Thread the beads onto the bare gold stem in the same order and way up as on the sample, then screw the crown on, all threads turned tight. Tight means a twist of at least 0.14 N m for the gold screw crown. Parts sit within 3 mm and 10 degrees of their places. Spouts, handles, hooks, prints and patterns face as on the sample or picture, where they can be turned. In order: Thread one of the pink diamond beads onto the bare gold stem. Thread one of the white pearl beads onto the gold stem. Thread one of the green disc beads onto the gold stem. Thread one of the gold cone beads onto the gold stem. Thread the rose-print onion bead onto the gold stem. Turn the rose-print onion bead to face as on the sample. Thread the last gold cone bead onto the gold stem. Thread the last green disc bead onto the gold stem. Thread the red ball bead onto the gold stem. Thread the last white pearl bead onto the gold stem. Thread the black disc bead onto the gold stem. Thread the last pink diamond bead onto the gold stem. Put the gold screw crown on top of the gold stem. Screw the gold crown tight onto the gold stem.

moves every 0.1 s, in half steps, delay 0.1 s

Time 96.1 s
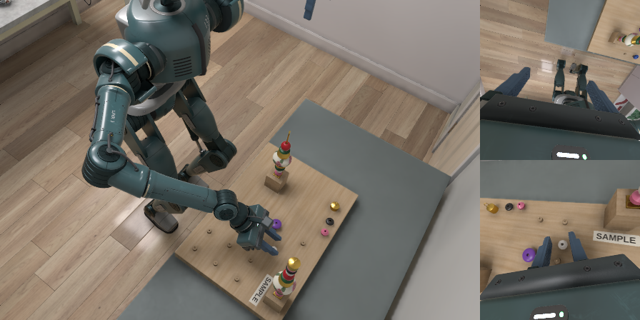C556 R544762358568571482475500403034e437696376 L565668494501600500443500418110e545644561

hold
hold
R500518500
R500538500
R500538500
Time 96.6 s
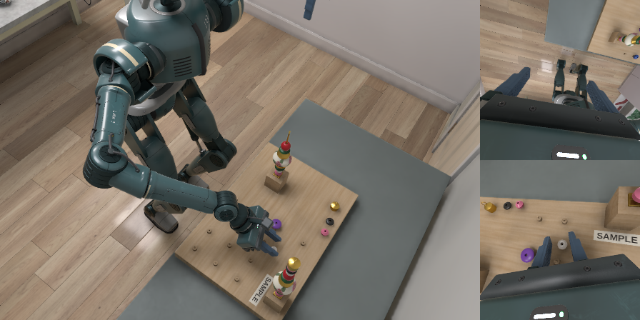C556 R544764358568571482474499403034e437697376 L564668494501600500443500418110e545644561

R500526500
R500512500
hold
R500500500
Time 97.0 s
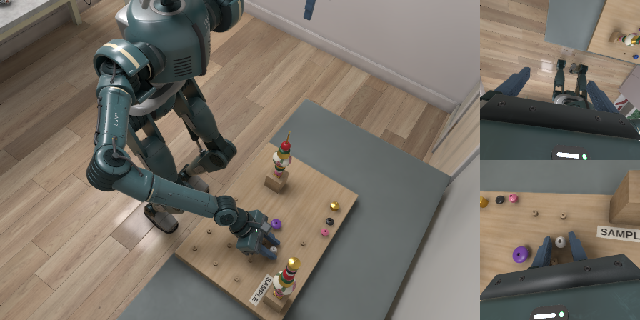C556 R544769358568570482474499403034e439699376 L565668494501600500443500418110e545644561

R500500500502500501497
hold
R500500500500500500497
hold
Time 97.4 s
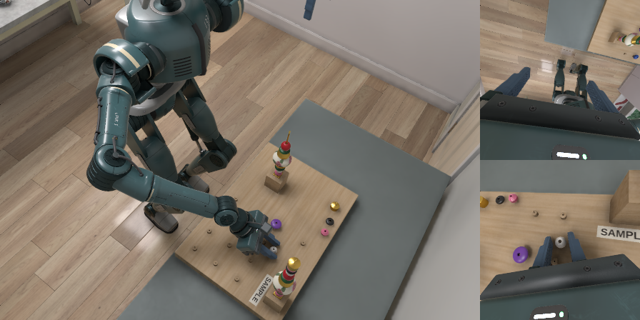C556 R544769358568571482474500403028e439699376 L565668494501600500443500418110e545644561

R500500500500500500497
hold
R500500500500500500497
hold
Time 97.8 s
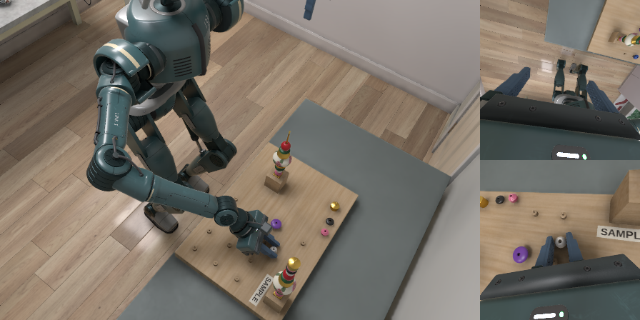C556 R544769358568571482474500403022e439699376 L565668494501600500443500418110e545644561

R500500500500500500497
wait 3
R500480500
R501456503500500500497
R497440519e480470501
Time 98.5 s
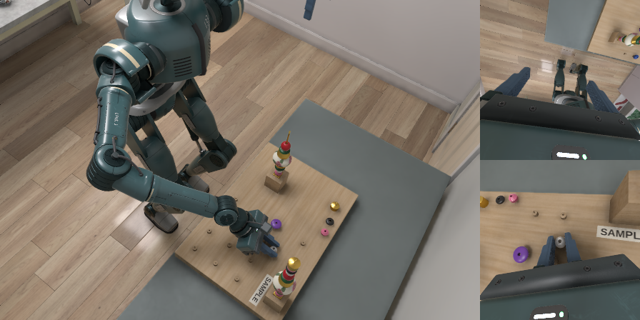C556 R544768358568571482474500403020e439699376 L565668494501600500443500418110e545644561

R492434538e477468502
R488432554e475472502
R485434567e472476503
R486436572e476476504
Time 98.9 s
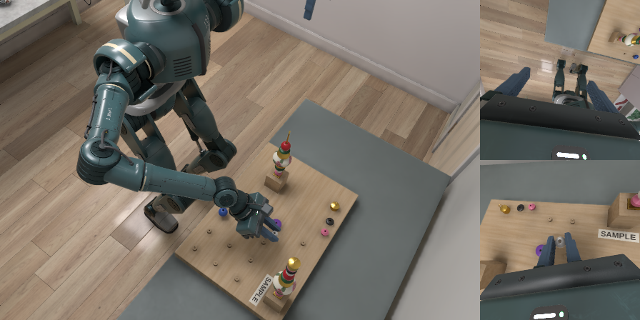C556 R543754365568571482474500403020e433693376 L565668494501600500443500418110e545644561

R486436572e481476504
R485436574e487474506
R485438574e491474506
R485438571e496472507
